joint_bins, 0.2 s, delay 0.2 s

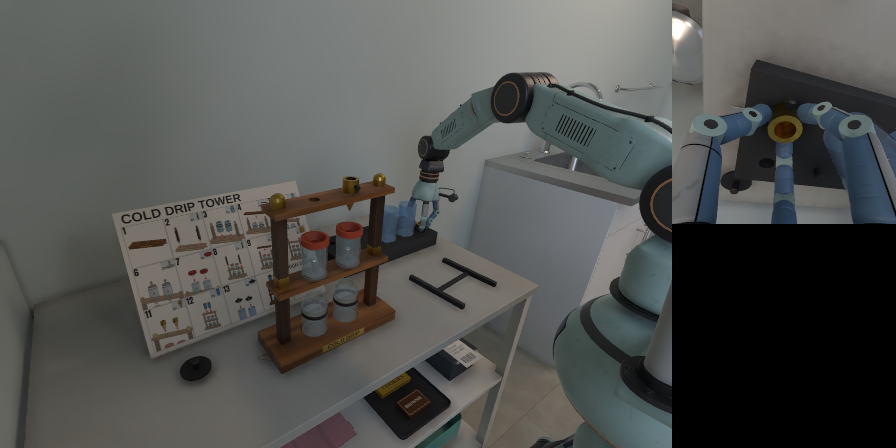R joints 15 64 58 6 56 -94, 623 -151 68, -2 7 -100, 24 97 6, 29, tips 0 -22 147, 20 12 147, -19 11 147. Torso joints 308. Base. Camera -106 705 568, 74 -52 -42, -57 -82 3

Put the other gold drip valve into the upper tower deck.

128 122 130 128 132 128 19 128 130 127 126 127 127 130 127 127 128 128 128 128
